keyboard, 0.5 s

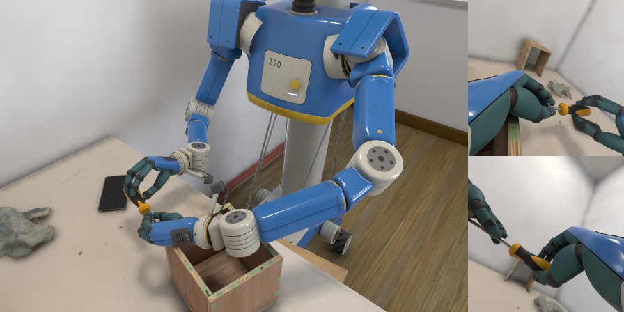R -240 590 646, -56 41 -72, -38 -90 -22, 23, tips 14 22 124, 23 60 125, 6 61 125. L -179 584 558, -53 38 76, 83 2 56, 2, tips 15 -39 124, 23 -54 124, 6 -58 126. Base. Camera 1443, 0 59 81, 100 0 0

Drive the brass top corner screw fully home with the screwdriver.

R> a2 r7 s1 i17 l22 x15 L> z7 thumb 0 1 0 index 0 -2 1 middle 0 2 0
